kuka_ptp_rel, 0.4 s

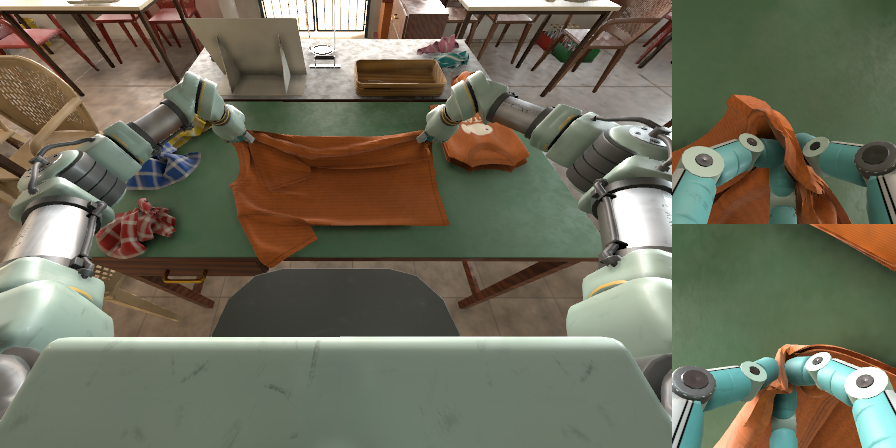R joints 82 39 -90 73 -134 67 23, 719 -296 903, 54 0 -84, -84 0 -54, 3, tips 0 -11 144, 9 3 143, -7 4 143. L joints 73 38 -71 72 -145 77 13, 721 299 903, 54 0 -84, 84 -1 54, 1, tips 0 12 144, 5 -4 141, -6 -4 141. Torso joints 353. Base. Head 0 58. Camera 96 0 1373, 53 0 -85, 0 -100 0

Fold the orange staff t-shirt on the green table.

R: PTP_REL {A1 -4.75, A2 -5.11, A3 2.45, A4 -11.20, A5 -0.43, A6 -9.39, A7 -0.48}
R: GRIP(26.4)
L: PTP_REL {A1 -3.41, A2 -5.30, A3 2.59, A4 -11.27, A5 -0.13, A6 -11.00, A7 -1.04}
L: GRIP(21.6)
